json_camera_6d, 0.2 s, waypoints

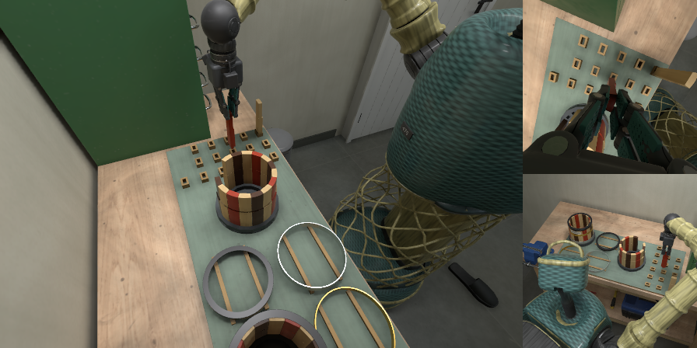R -96 -190 744, -2 65 76, 89 -33 31, 13. Base. Camera 653, 1 -65 -76
{"arm": {"position": [-0.096, -0.190, 0.744], "rotation": [-0.455, -0.682, 0.573, 0.890, -0.332, 0.312], "gripper": 0.013}, "base": [0.000, 0.000, 0.000]}

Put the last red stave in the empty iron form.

{"arm": {"position": [-0.107, -0.181, 0.711], "rotation": [-0.694, -0.556, 0.456, 0.719, -0.521, 0.460], "gripper": 0.007}, "base": [0.000, 0.000, 0.000]}
